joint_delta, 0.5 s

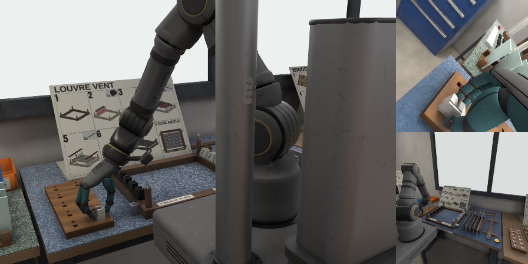R joints -27 21 1 128 73 34 -126, 325 253 36, 0 0 -100, 0 100 0, 23, tips 13 21 104, 18 57 105, 3 57 105. Torso joints 522. Base. Camera -446 440 421, 83 -49 -26, -51 -86 -1

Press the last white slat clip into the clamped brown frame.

R500499500500498501502491t500504499i499496500m501496500 B500500500
